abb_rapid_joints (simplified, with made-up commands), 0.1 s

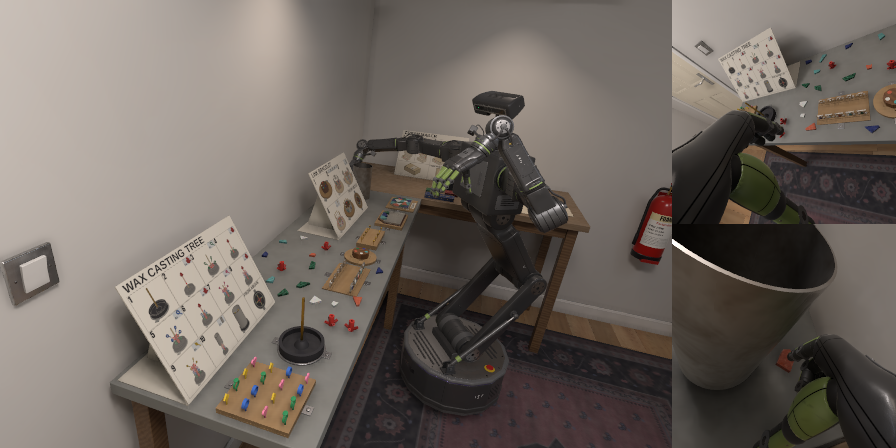R joints 71 77 -84 42 130 -70 -67, 414 -634 38, -13 9 -99, 91 42 -8, 71, tips 15 -12 123, 15 105 124, 6 43 74, -10 40 66, -21 39 59. L joints 84 68 -32 104 78 -109 26, 428 389 360, 1 0 -100, -100 -1 -1, 96, tips 15 12 123, 21 -106 124, 4 -106 125, -13 -107 122, -28 -104 102. Torso joints 419. Base. Camera 1073 1429 736, -25 -88 -40, -97 24 7
T_ROB_R: MoveAbsJ [70.8,76.8,-83.8,41.9,130.1,-70.3,-66.9], v10, fine, tool0;
T_ROB_R: g_MoveTo 71.4;
T_ROB_R: Set_thumb [15.1,-12.1,123.0];
T_ROB_R: Set_index [15.4,105.2,123.9];
T_ROB_R: Set_middle [6.2,43.2,74.2];
T_ROB_R: Set_ring [-9.9,40.3,66.1];
T_ROB_R: Set_little [-21.4,38.7,59.3];
T_ROB_L: MoveAbsJ [83.8,68.1,-32.5,104.1,78.3,-108.7,26.5], v10, fine, tool0;
T_ROB_L: g_MoveTo 96.0;
T_ROB_L: Set_thumb [15.0,12.0,123.1];
T_ROB_L: Set_index [21.1,-105.7,124.2];
T_ROB_L: Set_middle [4.0,-106.2,125.3];
T_ROB_L: Set_ring [-12.6,-106.9,121.5];
T_ROB_L: Set_little [-28.2,-104.4,102.2];
Set_torso [419.1];
Set_base [0.0,0.0,0.0];

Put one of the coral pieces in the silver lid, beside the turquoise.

T_ROB_R: MoveAbsJ [69.8,76.2,-83.4,42.4,131.0,-68.8,-66.5], v100, fine, tool0;
T_ROB_R: g_MoveTo 71.3;
T_ROB_R: Set_thumb [15.6,-11.8,122.9];
T_ROB_R: Set_index [15.4,105.2,124.0];
T_ROB_R: Set_middle [6.2,43.2,74.3];
T_ROB_R: Set_ring [-9.9,40.3,66.2];
T_ROB_R: Set_little [-21.0,38.8,58.8];
T_ROB_L: MoveAbsJ [83.8,68.2,-32.4,104.2,78.4,-108.7,26.5], v10, fine, tool0;
